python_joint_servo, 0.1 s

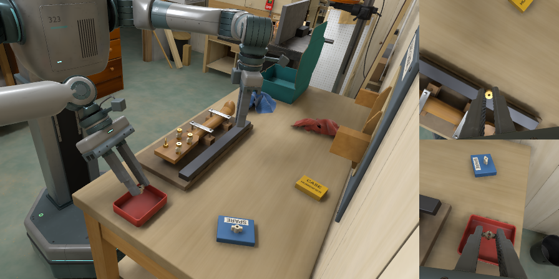R joints 81 45 -89 124 -133 73 69, 646 -156 69, 59 16 -79, 27 -96 0, 26. L joints 92 29 -80 80 -91 100 97, 699 179 151, 0 0 -100, 71 -70 0, 13. Torso joints 681. Base. Camera 1084 -479 581, -50 67 -56, 76 65 10
right.servo_j([1.412, 0.790, -1.548, 2.161, -2.323, 1.279, 1.197])
right.gripper.move(0.026)
left.servo_j([1.598, 0.506, -1.402, 1.402, -1.582, 1.747, 1.693])
left.gripper.move(0.013)
torso.move(0.681)
base.move(0.000, 0.000, 0.000)

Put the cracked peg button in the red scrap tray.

right.servo_j([1.405, 0.801, -1.549, 2.151, -2.319, 1.256, 1.173])
right.gripper.move(0.000)
left.gripper.move(0.000)
